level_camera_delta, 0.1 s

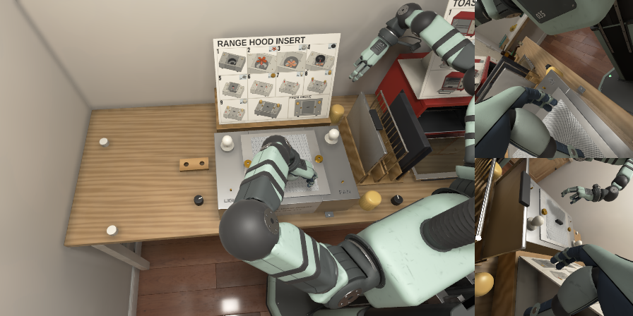R 431 702 735, -18 97 18, -68 1 -74, 70, tips 12 -2 104, 20 80 105, 5 81 105, -8 34 55. L 184 771 343, -8 100 -1, -99 -8 -8, 70, tips 13 2 104, 20 -80 105, 5 -81 105, -9 -34 55. Base. Camera 975, 1 87 49, 100 -1 0

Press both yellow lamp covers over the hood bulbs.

R499531498500500500501t500500500i500501500m500500500r500500500 L500500500500500500501t500500500i500500500m500500500r500500500 B500500500
